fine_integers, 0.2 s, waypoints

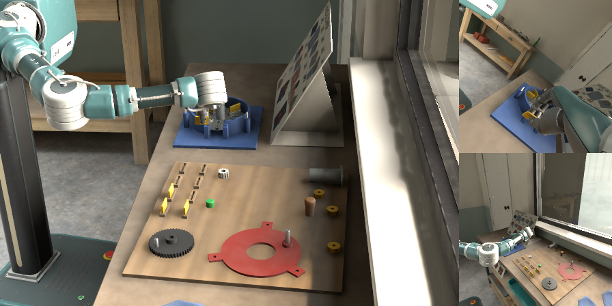R 543 -90 91, -14 31 -94, -29 90 34, 0, tips 15 40 125, 23 55 125, 7 55 125, -10 42 56, -22 42 51. Base. Camera 1097 -1705 906, -25 84 -47, 96 27 -3
54287,-8961,9097,4751,-29671,-5047,0,1481,4036,12461,2318,5525,12512,652,5516,12533,-1031,4196,5598,-2194,4194,5061,0,0,0

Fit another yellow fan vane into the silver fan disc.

53331,-1955,9097,11469,-28165,-6722,0,1527,4956,12162,2224,5049,12334,611,5045,12329,-1031,4296,5598,-2140,4153,5074,18,-76,6
